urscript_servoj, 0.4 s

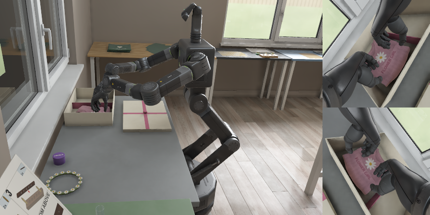R joints 61 18 -62 75 49 -67 22, 575 -30 83, -12 0 -99, 87 48 -10, 31, tips 15 24 124, 21 70 125, 4 70 125, -13 70 122, -28 72 109. L joints 68 28 -75 80 59 -59 25, 573 83 82, -11 0 -99, -88 46 10, 30, tips 15 -24 125, 21 -70 126, 4 -69 126, -13 -70 121, -28 -72 109. Torso joints 296. Base. Camera 419 1664 812, -12 -90 -41, -99 11 5
servoj([1.0696, 0.3129, -1.0883, 1.3151, 0.8584, -1.1656, 0.3759]) # right
rq_move(173) # right
set_thumb([0.015, 0.024, 0.124]) # right
set_index([0.021, 0.070, 0.125]) # right
set_middle([0.004, 0.070, 0.125]) # right
set_ring([-0.013, 0.070, 0.122]) # right
set_little([-0.028, 0.072, 0.109]) # right
servoj([1.1926, 0.4888, -1.3134, 1.3911, 1.0238, -1.0351, 0.4443]) # left
rq_move(174) # left
set_thumb([0.015, -0.024, 0.125]) # left
set_index([0.021, -0.070, 0.126]) # left
set_middle([0.004, -0.069, 0.126]) # left
set_ring([-0.013, -0.070, 0.121]) # left
set_little([-0.028, -0.072, 0.109]) # left
set_torso([0.296])
set_base([0.000, 0.000, 0.0000])

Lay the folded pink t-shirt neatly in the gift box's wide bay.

servoj([1.1116, 0.3733, -1.0829, 1.4322, 0.8485, -1.1944, 0.4203]) # right
rq_move(162) # right
set_thumb([0.015, 0.022, 0.124]) # right
set_index([0.021, 0.071, 0.125]) # right
set_middle([0.004, 0.072, 0.125]) # right
set_ring([-0.013, 0.073, 0.122]) # right
set_little([-0.028, 0.074, 0.109]) # right
servoj([1.2330, 0.5482, -1.2846, 1.4970, 0.9984, -1.0704, 0.4766]) # left
rq_move(164) # left
set_thumb([0.015, -0.022, 0.125]) # left
set_index([0.021, -0.071, 0.126]) # left
set_middle([0.004, -0.071, 0.126]) # left
set_ring([-0.013, -0.072, 0.121]) # left
set_little([-0.028, -0.074, 0.109]) # left
set_base([0.000, 0.000, 0.0001])
